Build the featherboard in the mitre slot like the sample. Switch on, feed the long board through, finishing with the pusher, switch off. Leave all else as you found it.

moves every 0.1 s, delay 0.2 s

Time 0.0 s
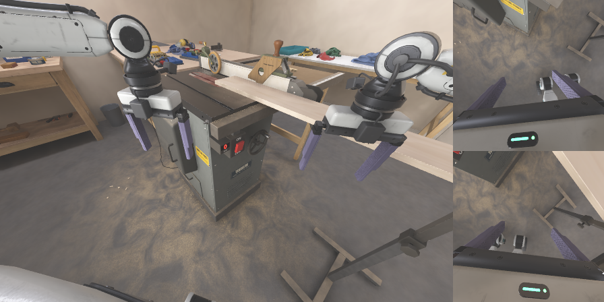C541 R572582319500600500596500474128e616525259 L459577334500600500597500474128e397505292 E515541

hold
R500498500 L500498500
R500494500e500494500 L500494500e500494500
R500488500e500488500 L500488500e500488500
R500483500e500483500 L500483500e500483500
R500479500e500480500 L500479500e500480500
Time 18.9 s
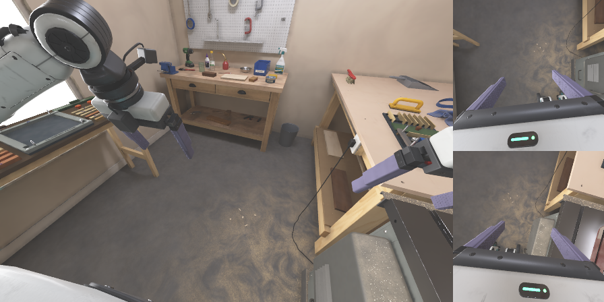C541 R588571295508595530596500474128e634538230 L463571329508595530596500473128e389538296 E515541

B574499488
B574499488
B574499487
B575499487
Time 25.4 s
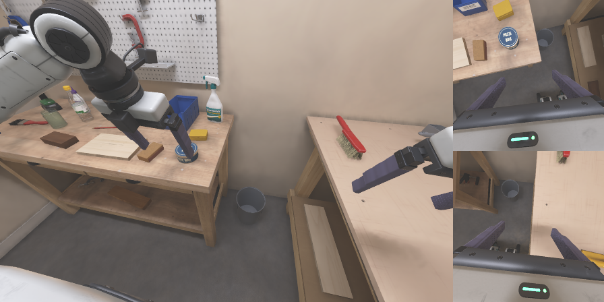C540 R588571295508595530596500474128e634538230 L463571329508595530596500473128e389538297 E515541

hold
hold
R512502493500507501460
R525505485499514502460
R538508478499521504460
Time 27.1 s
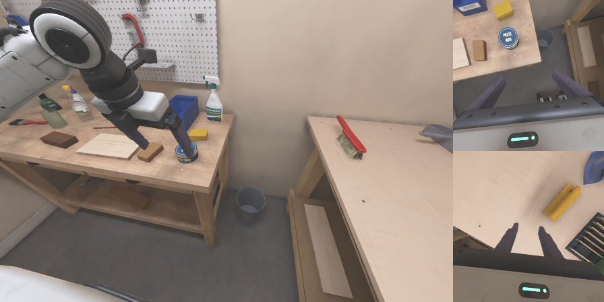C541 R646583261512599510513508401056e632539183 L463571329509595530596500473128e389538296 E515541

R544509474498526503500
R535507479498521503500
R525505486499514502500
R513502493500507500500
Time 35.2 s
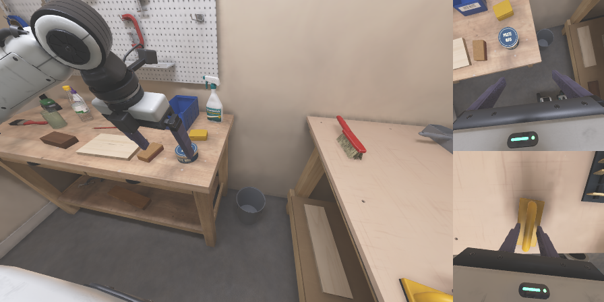C541 R618608255500600500465500406055e632539181 L463571329508595530596500473128e389538296 E515541

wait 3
R500492500
R500480500
R499470501
R498464502
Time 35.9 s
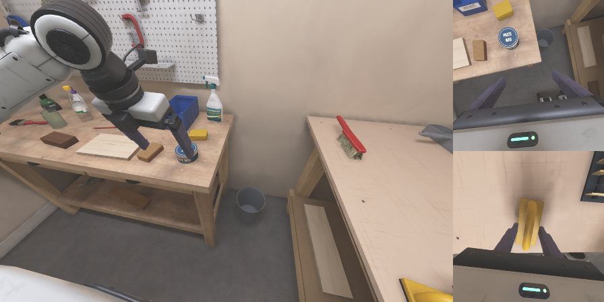C541 R618606254500600500465500406056e632539181 L463571329508595530596500473128e389538296 E515541

R496466506500496499500
R493474511501487498500
R489482516502479496500
R485486520502473495500
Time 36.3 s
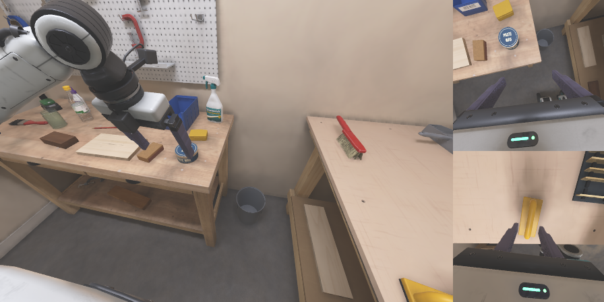C541 R616591256501600501470501405056e633540184 L463571329508595530596500473128e389538296 E515541

R483488524502470494500
R482489526503469494500
R481490526503470495500
R482489525503470495500
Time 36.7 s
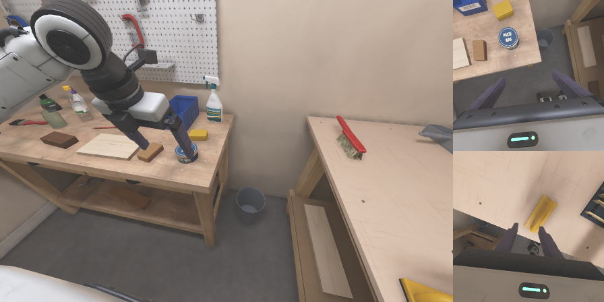C541 R610585266508600506511505401056e636540195 L463571329508595530596500473128e389538296 E515541

R482489525503470494500
R481489526503470494500
R480489526503470495500
R480489526503469495500
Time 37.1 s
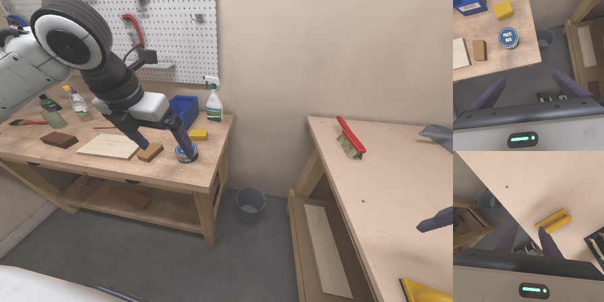C541 R601580277512598515555506417056e637541210 L463571329508595530596500473128e389538296 E515541

R481489525504470494500e496496524
R481490524503471495500e496495522
R484491521502475496500
R488493516502481497500
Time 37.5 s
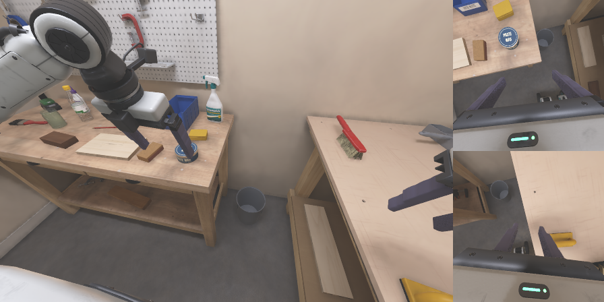C541 R593575288511596525587503450056e636539222 L463571329508595530596500473128e389537296 E515541

R493496509502488498500
R497498504
hold
hold
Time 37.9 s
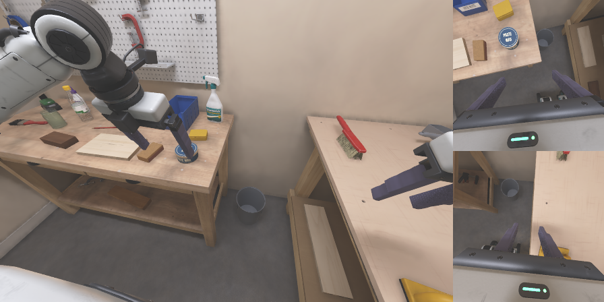C541 R588573294508595529596500474056e634539229 L463571329508595530596500473128e389538296 E515541

E498500
E483503
E459508
E441512
E442512
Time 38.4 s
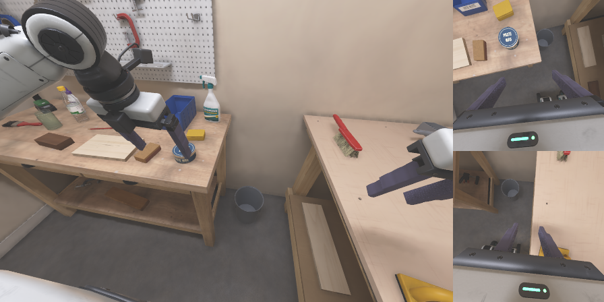C541 R587573295507595530597500475056e634539231 L461571328508595530597500475128e388538294 E514541

E461508
hold
hold
hold
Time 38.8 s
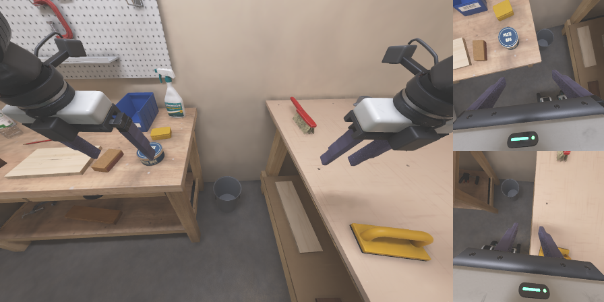C543 R569572314500595531600500499056e630538263 L439570316501595531600500499128e376537266 E501544

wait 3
B499500500
B495500499
B488500497
B479500495
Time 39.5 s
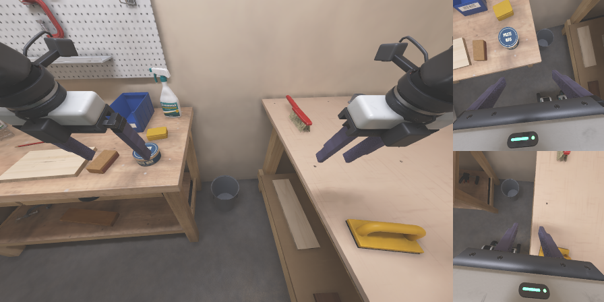C544 R568572315500595530600500500056e630538264 L437570315500595531600500500128e375536264 E500544

B471500494
B464500492
B458500491
B452501489
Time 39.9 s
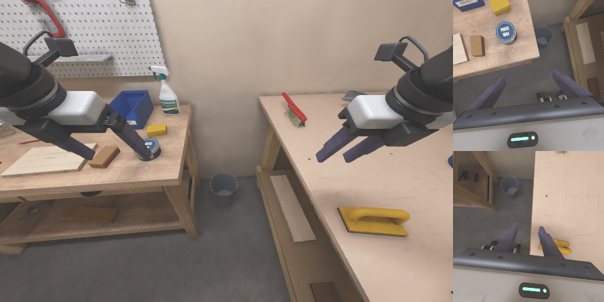C544 R568572315500595530600500500056e630538267 L437570315500595531600500500128e375536265 E500544

B447501488
B442501487
B438501486
B435501485
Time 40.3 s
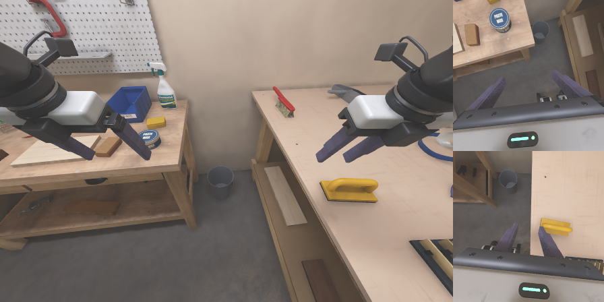C544 R568572315500595530600500500056e630538268 L437570315500595531600500500128e375536267 E500544

B432501485
B430501485
B430501484
B430501484
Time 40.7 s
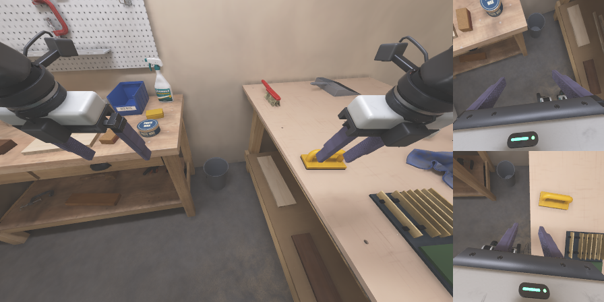C544 R568572315500595531600500500056e630538269 L437570315500595531600500500128e375536267 E500544

B431501485
B433501485
B436501485
B439500486
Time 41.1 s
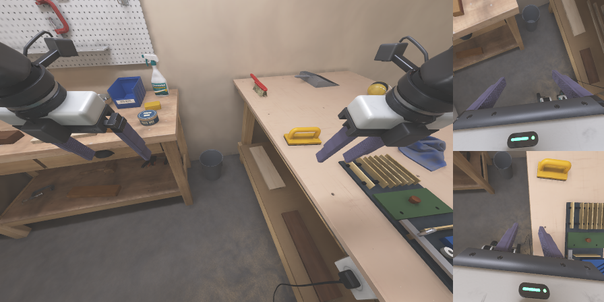C544 R568572315500595531600500500056e630538269 L437570315500595531600500500128e375537267 E500544

B444500488
B449501489
B454501490
B460500491
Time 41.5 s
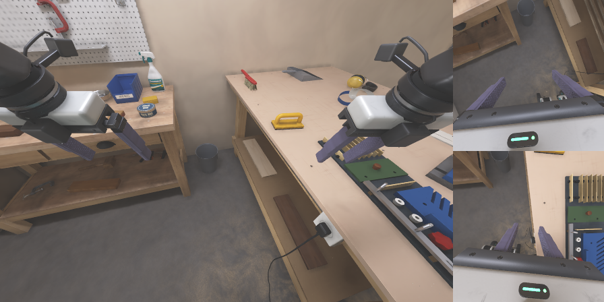C544 R568572315500595531600500500056e630538265 L437570315500595531600500500128e375537264 E500544

B468500492
B475500494
B482500496
B490500498
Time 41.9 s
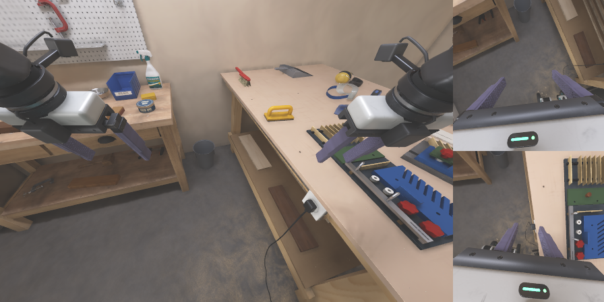C543 R568572315500595531600500500056e630538266 L437570315500595531600500500128e375537265 E500544

B497500498
B502500494
B503500487
B504500479
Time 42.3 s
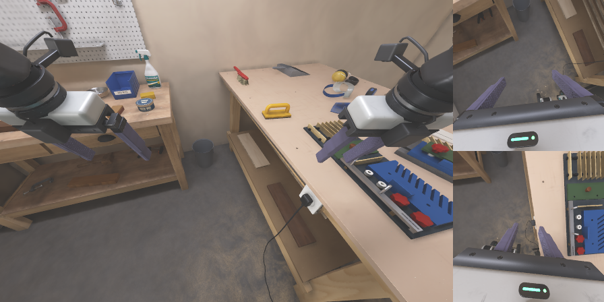C544 R568572315500595531600500500056e630538265 L437570315500595531600500500128e375537264 E500544

R501500499 B506500471
L501500500 B507500463
B509500456
L501500501 B510499449
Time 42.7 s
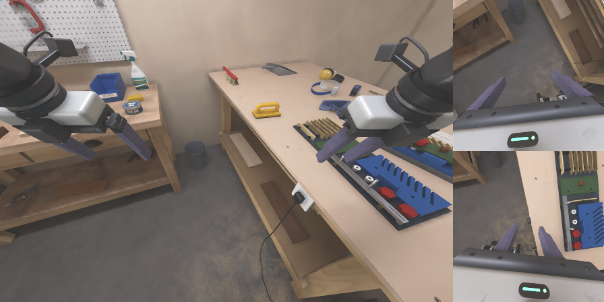C544 R568572315500595531600500500056e630538265 L437570315500595531600500500128e375537264 E500544

B511499443
R501500500 B512499438
B514499434
B515499429
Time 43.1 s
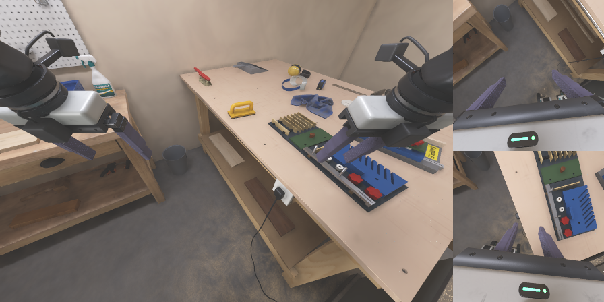C544 R568572315500595531600500500056e630538264 L438570315500595531600500500128e376536264 E500544

B515499425
B516499422
R501500499 B516499420
B516499418
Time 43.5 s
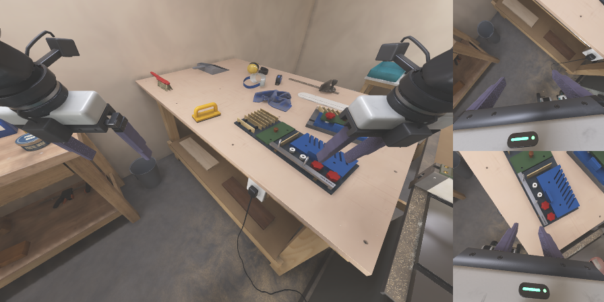C544 R568572315500595531600500500056e629538267 L438570315500595531600500500128e374536260 E500544

L501500500 B517499418
B517499418
B516499419
B516498421
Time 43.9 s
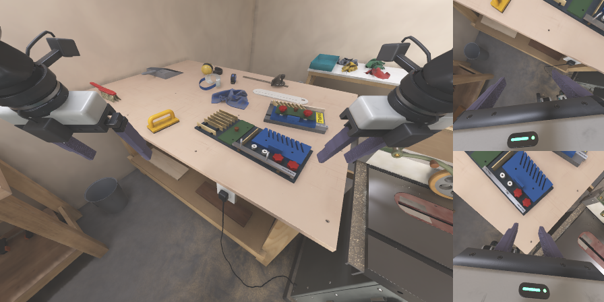C544 R568572315500595531600500500056e629538267 L438570315500595531600500500128e374537260 E500544

B516499424
B515499427
B514499430
B513499435
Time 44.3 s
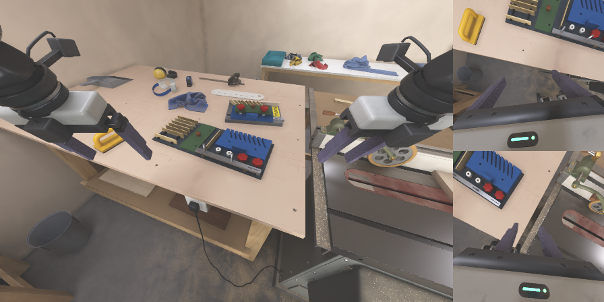C544 R568572315500595531600501500056e629538266 L438570315500595531600500500128e374536260 E500544

R500500500 B512499440
L499500500 B511499446
B510500453
B508500460
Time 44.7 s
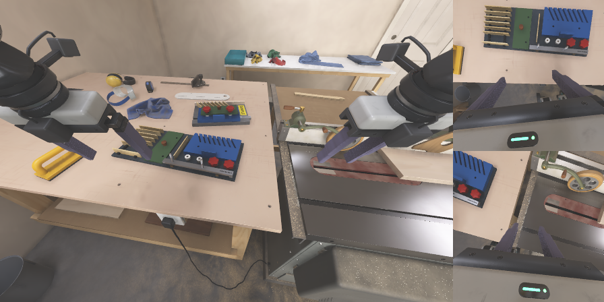C544 R568572315500595531600500500056e630538264 L438570315500595531600500500128e376536265 E500544

R499500500 L499500499 B506500467
B505500474
B504500481
B502500489
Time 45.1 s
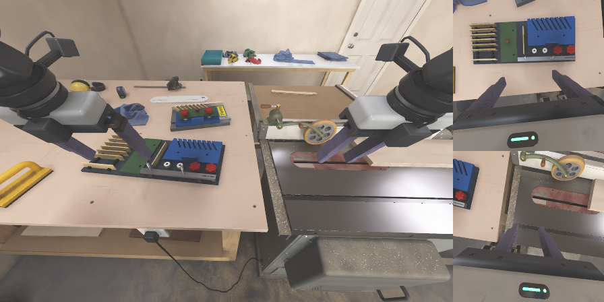C544 R568572315500595531600500500056e630538265 L438570315500595531600500500128e375537263 E500544

R499500501 L499500499
hold
hold
hold
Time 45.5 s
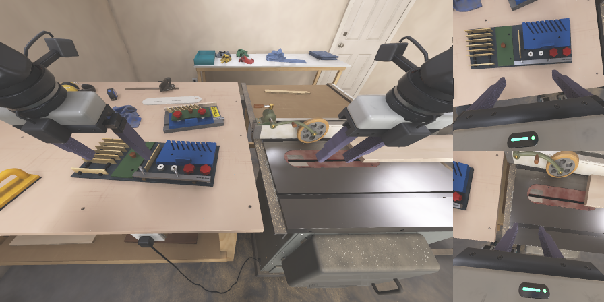C544 R568572315500595531600500500056e630538264 L437570315500595531600500500128e375537264 E500544

hold
hold
R489504505499500500460 L489504506500500500460
R477510512497501500460 L476509513500501500460
R465515518495501500460e475495534 L464514521500501500460
